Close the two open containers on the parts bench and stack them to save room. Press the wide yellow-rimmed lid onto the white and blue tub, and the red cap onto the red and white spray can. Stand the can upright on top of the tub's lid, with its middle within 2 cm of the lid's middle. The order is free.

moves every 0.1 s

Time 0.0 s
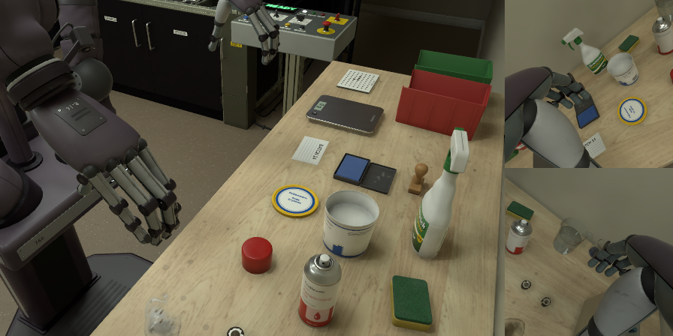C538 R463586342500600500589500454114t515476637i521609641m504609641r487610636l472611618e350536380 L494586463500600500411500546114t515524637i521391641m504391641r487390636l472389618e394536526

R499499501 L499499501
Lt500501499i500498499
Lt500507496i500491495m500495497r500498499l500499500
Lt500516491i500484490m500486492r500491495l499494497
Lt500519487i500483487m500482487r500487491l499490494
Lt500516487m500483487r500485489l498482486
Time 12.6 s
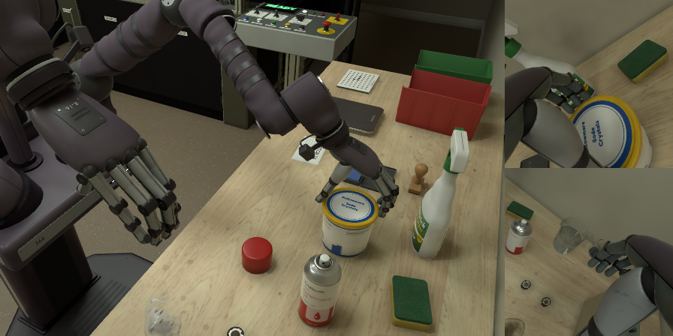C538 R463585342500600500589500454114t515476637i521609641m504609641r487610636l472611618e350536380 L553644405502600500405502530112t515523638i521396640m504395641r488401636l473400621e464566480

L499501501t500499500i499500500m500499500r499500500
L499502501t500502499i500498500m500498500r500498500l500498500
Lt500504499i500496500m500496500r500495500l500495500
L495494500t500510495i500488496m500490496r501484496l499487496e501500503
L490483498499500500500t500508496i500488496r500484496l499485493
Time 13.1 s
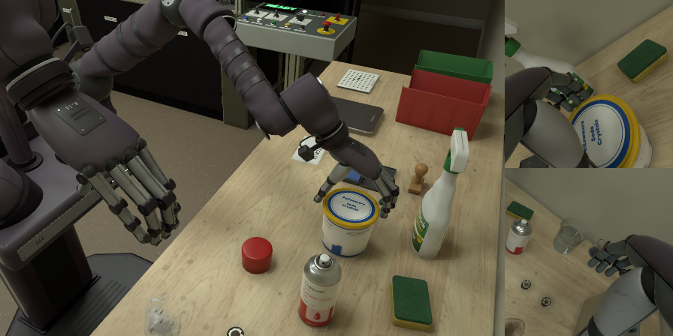C538 R463585342500600500589500454114t515476637i521609641m504609641r487610636l472611618e350536380 L553644405502600500405502530114t515528636i521389639m504389640r487394635l472393620e464566481

L478477495498498501500t500504497i500493497
L462479490495496502500i500499500
L448487486493495503500i500502500
L441495485491494503500t503500500
L438501485491494503500
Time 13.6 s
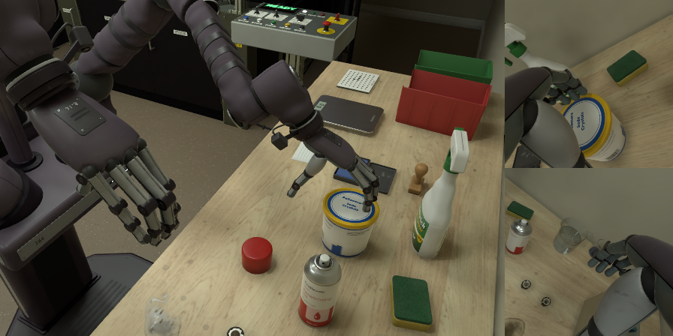C538 R463585342500600500589500454114t515476637i521609641m504609641r487610636l472611618e350536380 L537638400500600492403502525114t515531633i521384636m504383637r487383632l471382614e456557484

L437504484491494503500t500501500
L438506484491494503500t498500500
L440508485491494503500
L448511487492495503500
L458515490493495503500e495496502
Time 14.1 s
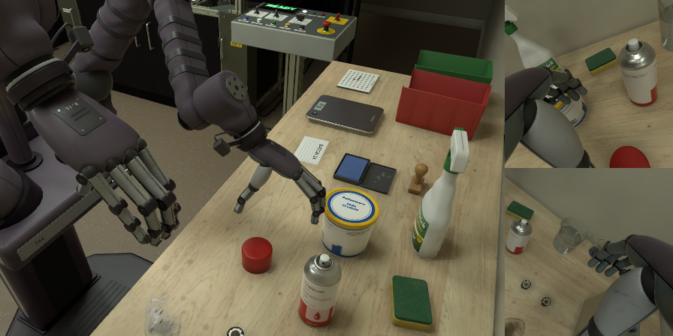C538 R463585342500600500589500454114t515476637i521609641m504609641r487610636l472611618e350536380 L512640392498598479401501516114t515532633i521384636m504383637r487383632l471382614e447549486

L473515494495497502500
L485510497
hold
hold
L499500501
hold
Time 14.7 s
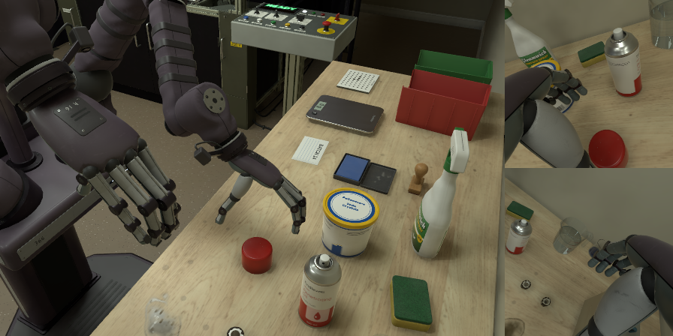C538 R463586342500600500589500454114t515476637i521609641m504609641r487610636l472611618e350536380 L505644390497597475401500513114t515532633i521384636m504383637r487383632l471382614e447549487

L500502501t500495503i500504503m500506503r500506503l501506504
L500513501t500489505i500510504m500512503r500512504l501510506
L500526501t500490505i500511504m500512503r500512503l501510506
L499538501t500491504i500511502m500510502r500510501l501510503
L499543501t500493502i500513501m500513501r500513500l500510501
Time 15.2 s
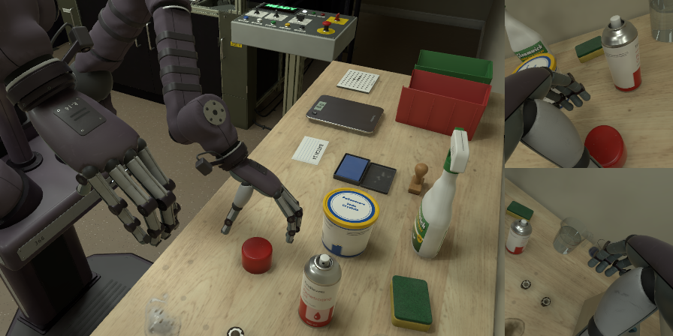C538 R463586342500600500589500454114t515476637i521609641m504609641r487610636l472611618e350536380 L505652390497597475401500513110t515521639i521396641m504397640r487396636l473395621e450551485

L499540501t500493501i500511500
L499533501499499500500t499491500i500504500m500504500r500505500l500504500
L499520501t499497500i500503500m500502500r500502500l500503500
Lt500497500
L499502501i500501499
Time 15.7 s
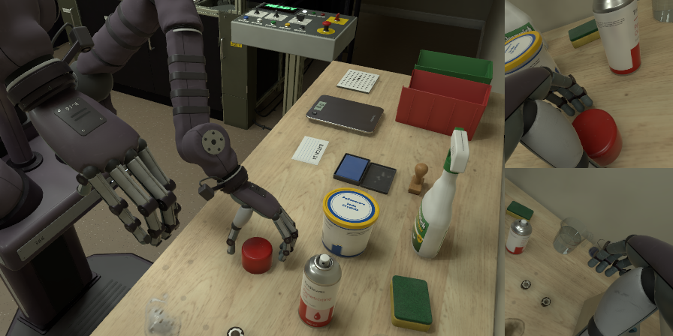C538 R463586342500600500589500454114t515476637i521609641m504609641r487610636l472611618e350536380 L505664390497597474401500512090t515511640i521406641m504406641r487406636l473404621e456557482

Lt500494501i500502500m500502500
Lt500499500i500501500m500501500
Lt500496500i500503500m500502499
Lt500499499i500505500m500505500r500505500l500505500
Lt500498499i500505500m500505500
Lt500497499i500505500m500505500r500505500l500505500
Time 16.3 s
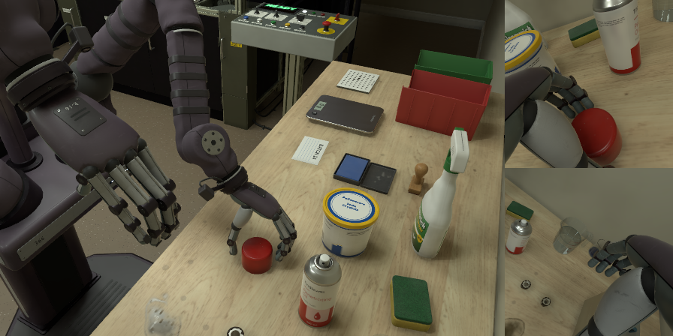C538 R463586342500600500589500454114t515476637i521609641m504609641r487610636l472611618e350536380 L505665390497597474401500512078t515506640i521413641m504413641r487411636l473409621e456557482

Lt500495500i500505500m500505500r500505500l500505500
Lt500495500i500505500m500505500r500505500l500505500
Lt500495500i500505500m500505500r500505500l500505500
Lt500496500i500505500m500505500r500505500l500505500
Lt500496500i500505500m500505500r500505500l500505500
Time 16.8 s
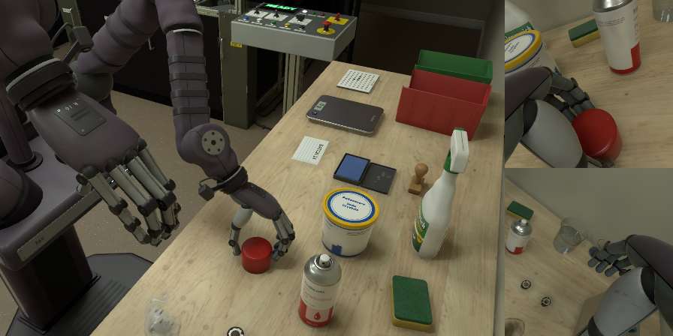C538 R463586342500600500589500454114t515476637i521609641m504609641r487610636l472611618e350536380 L505665390497597474401500512063t515499639i521421641m504421641r488419636l473417621e456557482

Lt500499500i500505500m500505500r500505500l500505500
Lt500497501i500501500m500501500r500506500l500506500
Lt500489500i500504499m500502499
Lt500481499i500508498m500503498
L499493501t500480499i500510498m500505499
